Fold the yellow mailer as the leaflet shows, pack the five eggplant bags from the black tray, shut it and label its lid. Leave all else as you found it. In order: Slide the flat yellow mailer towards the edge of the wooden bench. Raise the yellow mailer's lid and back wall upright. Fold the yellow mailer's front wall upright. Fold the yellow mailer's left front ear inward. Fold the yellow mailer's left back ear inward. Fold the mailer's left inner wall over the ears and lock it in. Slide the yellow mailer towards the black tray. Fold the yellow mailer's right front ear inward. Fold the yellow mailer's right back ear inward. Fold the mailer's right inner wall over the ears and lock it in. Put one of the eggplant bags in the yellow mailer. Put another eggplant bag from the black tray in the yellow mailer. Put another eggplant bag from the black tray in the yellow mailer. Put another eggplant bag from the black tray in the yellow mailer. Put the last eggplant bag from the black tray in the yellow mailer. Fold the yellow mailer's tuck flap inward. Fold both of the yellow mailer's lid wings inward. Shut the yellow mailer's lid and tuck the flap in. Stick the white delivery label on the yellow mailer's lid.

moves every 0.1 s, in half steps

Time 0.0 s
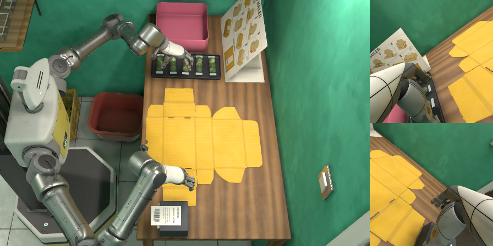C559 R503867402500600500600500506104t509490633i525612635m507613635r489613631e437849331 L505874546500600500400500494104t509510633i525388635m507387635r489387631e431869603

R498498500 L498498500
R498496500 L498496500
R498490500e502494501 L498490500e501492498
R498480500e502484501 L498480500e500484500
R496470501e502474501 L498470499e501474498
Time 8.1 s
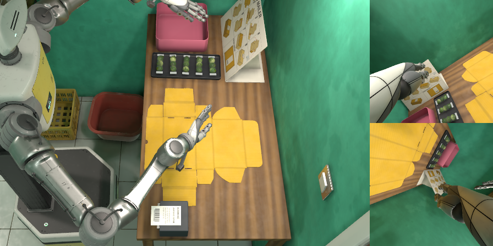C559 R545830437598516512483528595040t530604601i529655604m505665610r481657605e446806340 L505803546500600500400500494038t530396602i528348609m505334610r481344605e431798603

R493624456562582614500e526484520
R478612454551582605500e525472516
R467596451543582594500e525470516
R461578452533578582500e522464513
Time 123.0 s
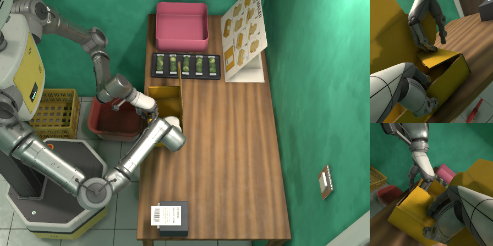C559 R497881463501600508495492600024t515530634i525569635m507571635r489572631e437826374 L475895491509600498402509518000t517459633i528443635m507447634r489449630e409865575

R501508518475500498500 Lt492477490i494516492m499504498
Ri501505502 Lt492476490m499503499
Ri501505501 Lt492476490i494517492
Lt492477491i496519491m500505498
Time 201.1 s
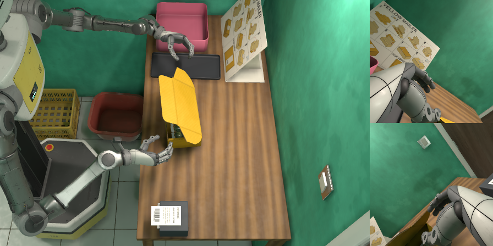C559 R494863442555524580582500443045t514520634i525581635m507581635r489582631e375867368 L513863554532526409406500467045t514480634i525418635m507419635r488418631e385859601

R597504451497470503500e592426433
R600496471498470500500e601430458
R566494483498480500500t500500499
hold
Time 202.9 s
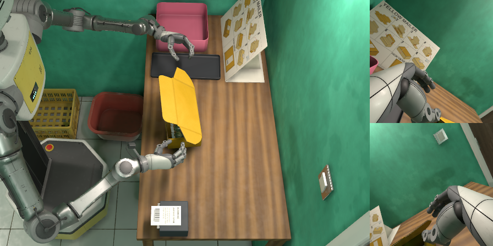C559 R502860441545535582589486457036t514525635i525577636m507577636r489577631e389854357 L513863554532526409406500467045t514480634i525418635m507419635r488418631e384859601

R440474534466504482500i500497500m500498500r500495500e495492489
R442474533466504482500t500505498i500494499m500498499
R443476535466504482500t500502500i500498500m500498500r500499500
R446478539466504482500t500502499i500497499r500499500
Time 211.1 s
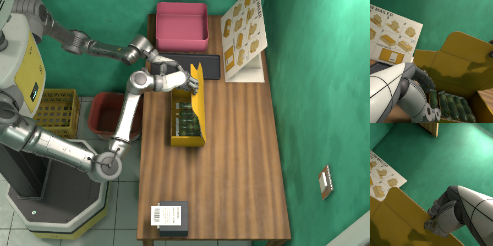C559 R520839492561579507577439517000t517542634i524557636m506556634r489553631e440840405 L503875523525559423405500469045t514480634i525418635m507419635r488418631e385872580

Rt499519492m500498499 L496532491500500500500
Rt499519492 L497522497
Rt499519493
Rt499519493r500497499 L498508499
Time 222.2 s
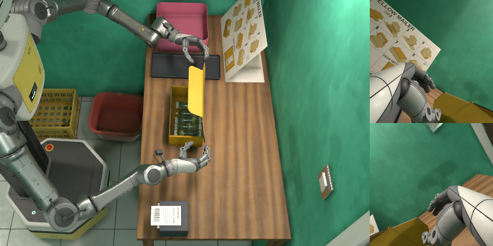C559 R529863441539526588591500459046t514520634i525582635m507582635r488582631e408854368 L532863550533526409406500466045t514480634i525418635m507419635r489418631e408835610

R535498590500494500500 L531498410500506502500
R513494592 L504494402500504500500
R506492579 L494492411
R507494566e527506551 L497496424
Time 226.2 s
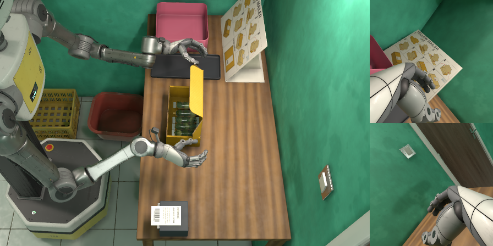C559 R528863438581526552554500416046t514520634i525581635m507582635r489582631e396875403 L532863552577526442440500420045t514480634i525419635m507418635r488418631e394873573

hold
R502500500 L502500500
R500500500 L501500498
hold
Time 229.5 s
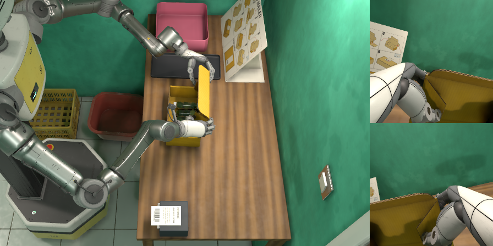C559 R530862471523564573596500471046t514519633i525581635m507582635r489582631e429843381 L532863519517564425403500478046t513481634i525419635m507418635r488418631e425830601

R498498499 L495498497t500499500
R496496499 L495496497
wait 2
Rt500501501
hold
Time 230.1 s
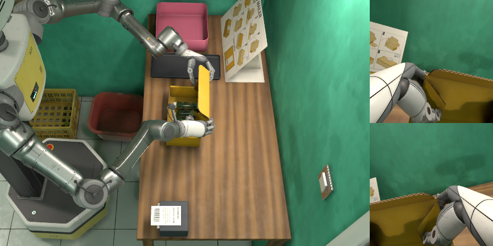C559 R530862471523564573596500471046t514520634i525581635m507582635r489582631e429843381 L532862519517564425403500478046t513480634i525419635m507418635r488417632e425831602

Rt500503500i500497500m500496500r500496500 Lt501496500i500503500m500503500r500504500
R500498500t501506500i500495500m500495500r500495500 Lt501495500i500505500m500505500r500501500
Rm500495500r500499500 L499498496
R500498500t500502500i500495500m500501500r500501500 L501498496t501495500i500499500m499500500
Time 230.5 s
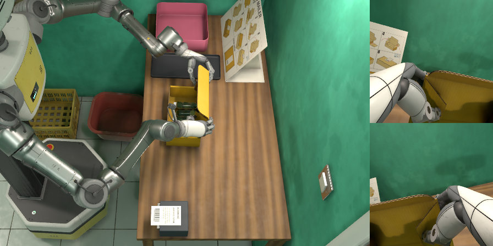C559 R531862471523564573596500471039t514523635i525577635m507578636r489580632e429843381 L532862519517564425403500478040t514478634i525422635m507421635r488419632e425831602

R500498500t500499500i500495500m500502500 L501498496t500494499i500502500m500501500r500501500
R502498500t501506499i500498500m500497499r500499500 L501498496t501485497i499508499m500504499r500503499
R502498501t502517496i499494498m500493498r500498499 L501498498t501483496i499511498
Rt503527493i499490497m500491498r500496499 L501498498t500487497m500505499
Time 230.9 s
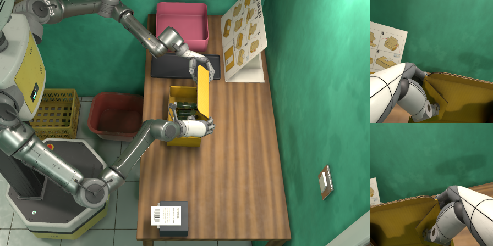C559 R531862471523564573596500471029t515530633i524574635m507575635r489579631e430842382 L533862519517564425403500478024t516466632i524427635m507425635r488421631e425831601

R500498500t502525493i499488497m500493498r500496499 L501498496t499489498i499511498m500506499r500502500
R500498500t500516496i499487497m500492498 Lt499492498i499509498m500505499
R500498500t498508498i499488497m500491498r500498500 L499498496t498491498i500508498m500505499
R500498502t496499501i500494499m500494499 L501498498t498491497i500507498m500504499r500502500
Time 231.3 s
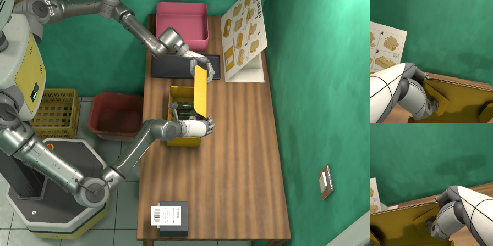C559 R532862471523564573596500470004t518544630i524564633m507566633r489576630e430842382 L534863518517564425403500478012t517461632i524435633m507431634r488423631e426831600

R500498502t496499501i500496500m500496500 L501498498t498491498i500505499
Rt496501500i500496499m500497500r500499500 L501498498t497492498m500503500
R500500500t496503499i500496499m500497500 Lt496501501i500501501m500501501
R500500502t496507498i500495498m500497499r500499500 L501496498t495502501
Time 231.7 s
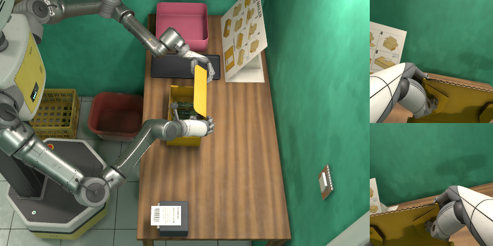C559 R532862471523564573596500470005t517542631i524562633m507564633r489575630e431842383 L534863518517564425403500478008t517459632i524436634m507433634r488424631e426831600

R502500501t496509497i499494498m500496499r500499500 L501498496t495501500i500502500m500501500
Rt496511496i499493498r500498500 Lt495498499m500502500
R500498502t495510496 L501500496t495496499
R500498502t495512495i499492497m499495498r500498500 Lt495495499i500503499
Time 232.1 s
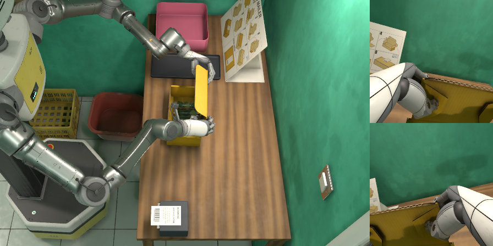C559 R533862472523564573596500471004t518543631i524562633m507564633r489573630e431842383 L535863518517564425403500477009t517460632i524437634m507434634r488424631e427831599

R502500501t495512496m499494498 L501498496t495493498i500504499m500502500r500501500
R502500501t495512496i499491497r500498500 Lt494498499i500502500m500501500
Rt494512496 L501498496t494497498i500503499m500502499
R501500504t494512495m500494498 Lt494494498i499505498r500501500
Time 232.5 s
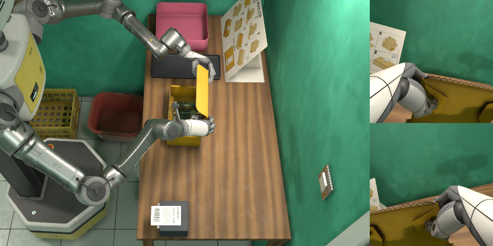C559 R534862472523564573596500471003t518543631i524562633m506563634r489571630e431842384 L536863517517564425403500477007t517459632i525437634m507435634r488425631e427831599

Rt494512496r500499500 L501498496t494491497i499506498m500503499
R501500504t493512495r500499500 L501498496t494489496i499507498r500502500
R501500504t493512495 L500498494t494487495i499508497m500504498r500502500
R501500504t492512495i499490496m500493497r500499500 L500498494t493486495i499509497r500502500
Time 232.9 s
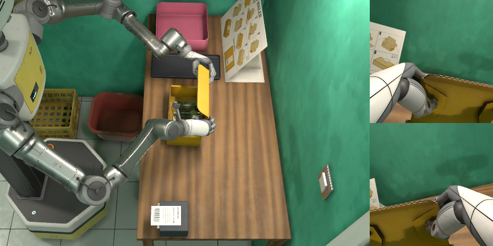C559 R534862472523564573596500470003t518543631i524562634m506563634r489570630e432842384 L536863517517564426403500477005t517458632i525438634m507436634r489427631e428830599

R501500504t492512495r500499500 L500498494t493486495i499510497m499505498r500502500
R501500506t492512495 L500498494t493486495r500502500
Rt491512495r500499500 L502498491t493486494i498510496m499506498r500502500
R501500506t491512496i499491497r500499500 L502498491500502500500t492486494i498510496m500506498r500502500
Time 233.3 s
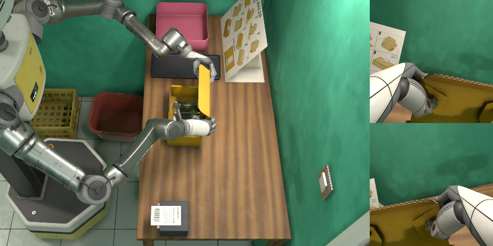C559 R535862472523564573596500470003t518543631i524562634m507563634r489569630e432842384 L537863517517564426403500477004t517458632i525438634m506436634r489429631e428830598

Rt491512496 Lt492486494r500502500
Rt491512496r500499500 Lt491486495r500502500
Rt491513495r500499500 Lt491486495r500502500
Rt491513495i499490496 Lt491486495r500502500
Rt491513495r500499500 Lt491486494r500502500
R497500505t495506498i499495499m500497499 L496498493t495493498i499505499m500503499r500501500
R496498501t500499500i499500500m500499500r500501500 L497496497t500500499i500501500m500501500r500499500
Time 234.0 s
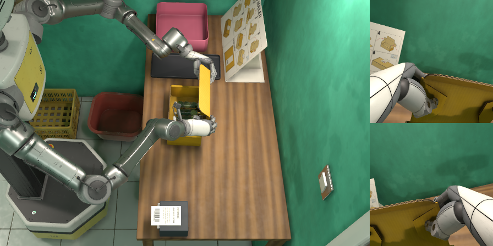C559 R535862472523564573596500470003t518543632i525562634m507563634r489567630e432841385 L537863517517565425402500478004t517458632i525438634m506437634r489433631e429829598

R495496497i500501500m500501500 L496494499t500501500i500499500m500499500r500498500
R495496495t500499500r500502500 L495494503r500497500
R494494491i500501500m500501500r500502500 L495492505t500501500i500499500m500499500
R495492489t500499500i500501500m500501500r500502500 L496492507i500499500m500499500r500498500
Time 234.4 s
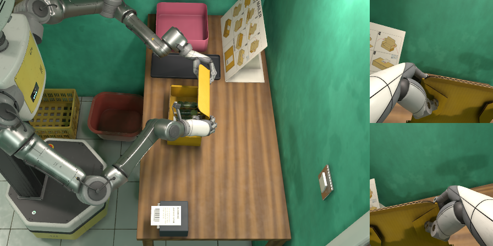C559 R535862471523564573596500471008t517541632i525564634m507565634r489569630e432841384 L537862518516564425402500478009t517461632i525436635m506435634r489431631e428829599

R495492487t499496500i500505500m500505500r500505500 L496492509t499504500i500495500m500495500r500495500
R494494485t498488501i500511500m500511500r500509501 L495492512t498511501i500488500m500489500r500491500
R493496481t497482501i500517500m499514500r500512501 L494494518t497517501i500483500m500486500r500488500
R490496476t496478501i500517500m499514500r500511501 L493496522t497520501i500485500m500488501r500489501e497484513
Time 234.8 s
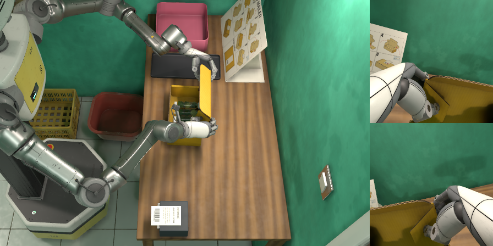C559 R534861468523564573596500470029t515529633i525574635m507575635r489578631e431841381 L536861521517564425402500478031t515471633i525425635m507425635r489422631e427828601

R488496470t497481500i500508501m500507501 L493496529t497518500i500493500r500494501e492480518
R488496462t499492500i500501501r500502500 L493496537t498512500r500499500e493478520
R488498452t500503500r500499500 L493498545t500502500r500502500e489476523
R486498444t501507501r500498500 L493496555t501494501e488472526
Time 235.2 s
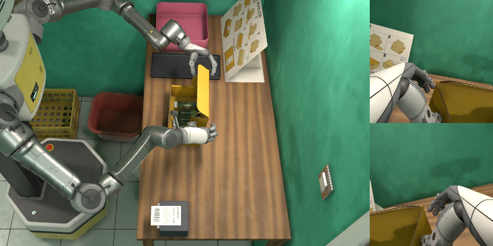C559 R532861461523564573595500470052t513514634i525582636m507582635r489584631e428840375 L535861528517564425402500478055t512489634i525418635m507418635r488417631e425823606

R480496431e474480447 L491494568t501492501r500501500e482462534
R473494416e465474435 L482494583e475450541
R473494424t500501500e467478444 L481494573e478454536
R483494459e485488473 L488494540t500499500e492474517
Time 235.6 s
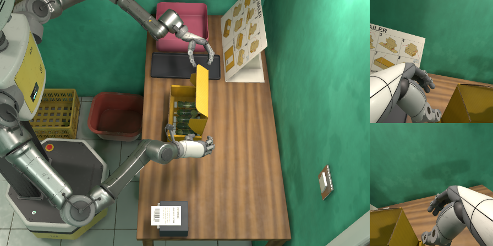C559 R528860446523564573595500470046t513520634i525582636m507582636r489582632e421836363 L532860544517564425402500478047t513481634i525418635m507418635r489418631e419815614

Re499494496 Le502492501
hold
L500500498
hold
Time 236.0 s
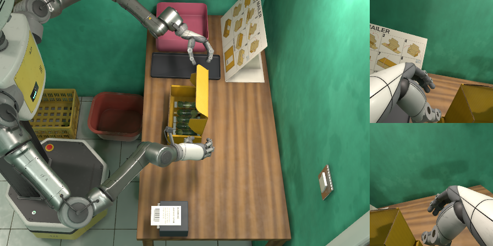C559 R528860445523564573596500470046t514520634i525582636m507582636r489582632e420835362 L532860545517564425402500478047t513481634i525418635m507418635r489418631e419814615

hold
R496498499 L493496498
R496498499
hold
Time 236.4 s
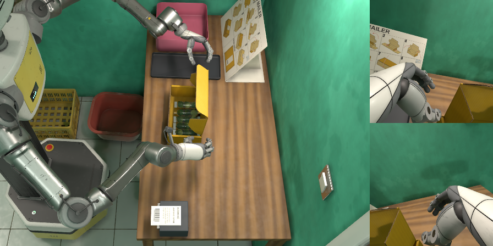C559 R528860445523564573596500470046t514520634i525582636m507582636r489582632e420835362 L532860545517564425402500478047t513481634i525418635m507418635r489418631e418814615

hold
hold
R496486501490490494500 L496504499502506500500t500503500i500497501m500497500r500496500
R493474504479478491500 L494510500502510500500t499507500i500493501m500493500r500493500
R493466506474472488500 L494514501502514500500t498510500i500490501m500490500r500490500
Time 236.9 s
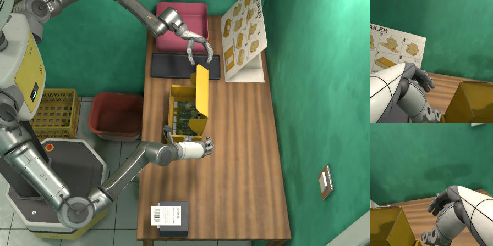C559 R527858445520568570597495478046t514520634i525582636m507582636r489582632e422831360 L531861545514565425402500482052t513483634i525415636m507415636r488415631e420811615

R493466506474472488500 L494514501502514500500t498511500i500489500m500489500r500489500
R493466506474472488500 L494512501502514500500t498511499i500489499m500489499r500489500
R491466506472472488500 L493512506504512501500t498511499i500489499m500489500r500489500
R491468506472472488500 L496514509506512500500t498511500i500489500m500489500r500489500e529458484
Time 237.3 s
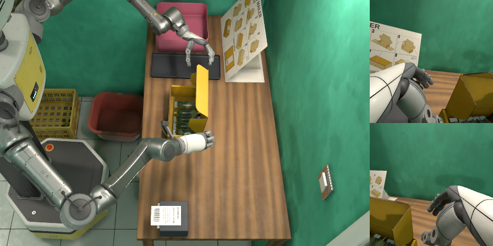C559 R526852446514579559599484499046t514520634i525582636m507582636r489582632e427818357 L530865546507566425400501491079t511496634i525401635m507401635r488401631e425800614

R491468506475472490500 L493514504504512501500t498511500i500489500m500489500r500489500e523490484
R492468508475472490500 L491512496502514500500t498510499i500492500m500490500r500491500e508522490
R492466508474472488500 L491510496502516500500i500495500m500493500r500493500e503546489
R490468509474474488500 L492514500502516501500i500498499
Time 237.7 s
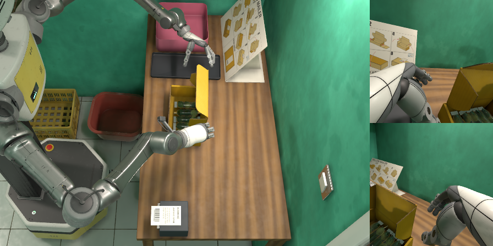C559 R524846447510588546595477522046t514520634i525582636m507582636r489582632e431804356 L529868546500567426400501501104t509509633i525388635m507389635r488389632e427802612

R492466508475476490500 L494512501502514501500
R490472511475476490500 L492516502502514500500
R493470514475476490500e522436515 L494514501504514499500i500496499
R494472518475480492500 L494514501504514499500
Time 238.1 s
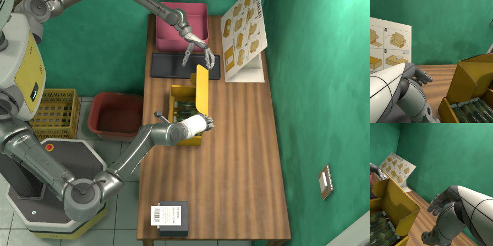C559 R523841449511594534588475540046t514520634i525582636m507582636r489582632e435792357 L528871547493568427400501510104t509510633i525392636m507387635r488387632e427809610

R497470519478484493500 L494512501502512500500
R496472526480486493500 L494512500502512500500
R499474529480490495500 L493514498502514500500
R504478538483498496500 L493514498502512500500
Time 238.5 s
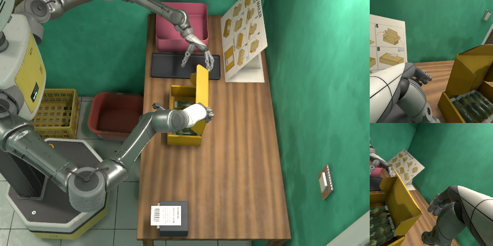C559 R523835454514597518581478554046t514520634i525582636m507582636r489582632e439783362 L527875547486569430402501521104t509510633i525388635m507387635r488387632e428814608

R508480548485506500500 L493516496502512500500
R514486563490518502500 L494514493502510500500
R519486576495530503500 L495514489502510501500
R523490583497538503500e554506598 L495514487502508501500e514510480
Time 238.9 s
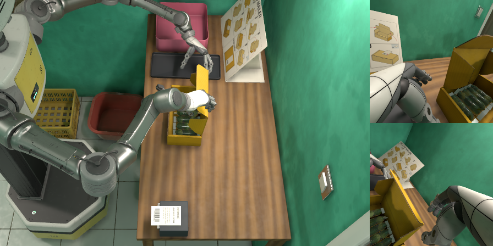C559 R526833466514599509587484546046t514520634i525582636m507582636r489582632e447782375 L526879546480570432404500528104t509510633i525388635m507387635r488387632e430817605

R524490585497540505500e552500608 L495514481502506500500e517510477
R524490585499540504500e548500614 L494516475
R524490587499540504500e541500622 L494516468502502500500
R524492587499540504500e534496634 L495516464
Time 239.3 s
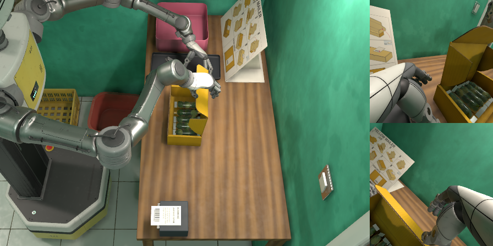C559 R531831483511599504597488520046t514520634i525582636m507582636r489582632e456781397 L525882542478571433405500531104t509510633i525388635m507387635r488387632e432818602

R523496589497536505500 L495516462
R521496592499530502500 L497514464
R516506595498524500500 L495518464
R511514600500516500500 L495516462
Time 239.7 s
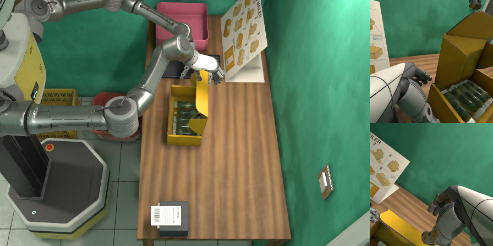C559 R536831502508600500600492499046t514520634i525582636m507582636r489582632e459781424 L525886535478571433405500531104t509510633i525388635m507387635r488387632e433820599

R505520600 L495514464
R500514564 L494508477
R498506523
Re501498512 L497496497
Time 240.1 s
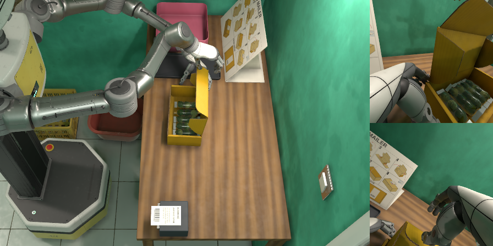C559 R536834516508600499600492496046t514520634i525582636m507582636r489582632e457784441 L525889530478571433405500531104t509510633i525388635m507387635r488387632e434822598

hold
hold
hold
hold
